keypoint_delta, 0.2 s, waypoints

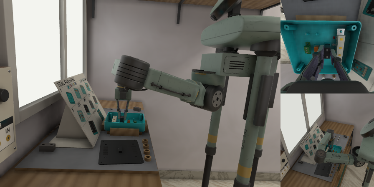R -77 304 946, 0 100 0, -100 0 -5, 17. Base. Camera 1144, 1 19 98, 100 -6 0

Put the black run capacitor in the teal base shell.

R500502500492500500508500500 B500500500
